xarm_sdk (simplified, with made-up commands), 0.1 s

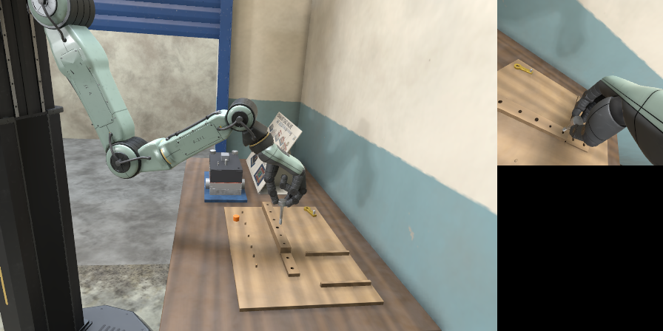R 666 66 965, 1 -1 -100, 96 27 1, 15, tips 20 37 149, 31 71 150, 7 72 150, -13 50 69. Base. Camera 748 -782 1343, -20 92 -32, 97 23 7
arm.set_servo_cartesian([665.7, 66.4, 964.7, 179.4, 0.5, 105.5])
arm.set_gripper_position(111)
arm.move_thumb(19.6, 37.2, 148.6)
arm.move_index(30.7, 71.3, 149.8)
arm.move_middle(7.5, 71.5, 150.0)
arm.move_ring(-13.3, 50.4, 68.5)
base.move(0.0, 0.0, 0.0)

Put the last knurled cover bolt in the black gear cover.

arm.set_servo_cartesian([631.4, 118.0, 976.6, 180.1, 0.2, 119.5])
arm.set_gripper_position(3)
arm.move_thumb(20.7, 53.8, 143.6)
arm.move_index(29.2, 63.2, 147.0)
arm.move_middle(7.2, 63.8, 146.5)
arm.move_ring(-13.3, 51.1, 67.2)
base.move(0.0, -0.1, 0.0)
